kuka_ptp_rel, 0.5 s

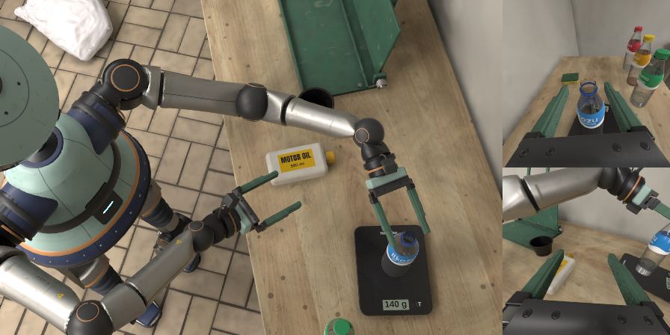R joints 99 0 -112 90 -9 -19 -66, 462 251 1090, 37 89 -26, 93 -38 0, 80. L joints 70 32 -30 44 88 -54 131, 746 296 1133, 77 -53 -35, -57 -82 0, 64. Torso joints 391. Camera 766 -153 2407, -28 29 -92, 82 56 -7

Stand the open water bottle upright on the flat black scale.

R: PTP_REL {A1 -0.14, A2 0.08, A3 0.04, A4 -0.05, A5 -0.12, A6 0.07, A7 -0.01}
L: PTP_REL {A1 -4.09, A2 13.19, A3 1.34, A4 18.56, A5 2.68, A6 -4.82, A7 11.09}
